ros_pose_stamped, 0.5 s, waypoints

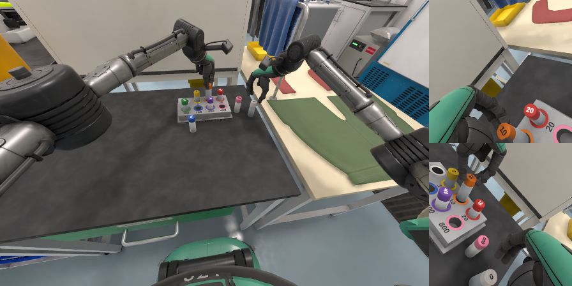R 628 -249 921, -1 0 -100, 94 34 -1, 44, tips 15 18 124, 24 76 125, 7 76 125, -10 40 66, -21 39 59. L 711 -70 937, 2 -4 -100, -93 38 -3, 17, tips 14 -29 125, 24 -60 126, 6 -61 125, -11 -43 56, -22 -42 51. Base. Head -8 42. Camera 154 -11 1249, 61 -10 -78, -14 -99 2
right_pose: {position: {x: 0.6284, y: -0.2487, z: 0.9215}, orientation: {x: -0.576, y: -0.817, z: 0.003, w: 0.005}}
right_gripper: {position: 0.0438}
right_thumb: {thumb_x: 0.0148, thumb_y: 0.0175, thumb_z: 0.1242}
right_index: {index_x: 0.0237, index_y: 0.0763, index_z: 0.1250}
right_middle: {middle_x: 0.0067, middle_y: 0.0764, middle_z: 0.1253}
right_ring: {ring_x: -0.0100, ring_y: 0.0401, ring_z: 0.0659}
right_little: {little_x: -0.0214, little_y: 0.0387, little_z: 0.0591}
left_pose: {position: {x: 0.7113, y: -0.0696, z: 0.9374}, orientation: {x: 0.558, y: -0.829, z: 0.019, w: 0.003}}
left_gripper: {position: 0.0169}
left_thumb: {thumb_x: 0.0144, thumb_y: -0.0287, thumb_z: 0.1245}
left_index: {index_x: 0.0238, index_y: -0.0604, index_z: 0.1261}
left_middle: {middle_x: 0.0061, middle_y: -0.0606, middle_z: 0.1252}
left_ring: {ring_x: -0.0105, ring_y: -0.0428, ring_z: 0.0556}
left_little: {little_x: -0.0220, little_y: -0.0418, little_z: 0.0510}
base: {forward: 0.0000, left: 0.0000, turn_left: 0.000}
head: {pan: -0.138, tilt: 0.733}

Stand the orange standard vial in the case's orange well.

right_pose: {position: {x: 0.6283, y: -0.2488, z: 0.9216}, orientation: {x: -0.576, y: -0.817, z: 0.003, w: 0.005}}
right_gripper: {position: 0.0439}
right_thumb: {thumb_x: 0.0149, thumb_y: 0.0173, thumb_z: 0.1242}
right_index: {index_x: 0.0236, index_y: 0.0763, index_z: 0.1249}
right_middle: {middle_x: 0.0067, middle_y: 0.0765, middle_z: 0.1253}
right_ring: {ring_x: -0.0096, ring_y: 0.0403, ring_z: 0.0653}
right_little: {little_x: -0.0211, little_y: 0.0387, little_z: 0.0591}
left_pose: {position: {x: 0.7109, y: -0.0695, z: 0.9247}, orientation: {x: 0.558, y: -0.829, z: 0.019, w: 0.003}}
left_gripper: {position: 0.0018}
left_thumb: {thumb_x: 0.0165, thumb_y: -0.0456, thumb_z: 0.1195}
left_index: {index_x: 0.0218, index_y: -0.0501, index_z: 0.1228}
left_middle: {middle_x: 0.0058, middle_y: -0.0541, middle_z: 0.1226}
left_ring: {ring_x: -0.0107, ring_y: -0.0431, ring_z: 0.0552}
left_little: {little_x: -0.0216, little_y: -0.0418, little_z: 0.0511}
base: {forward: -0.0001, left: 0.0000, turn_left: 0.000}
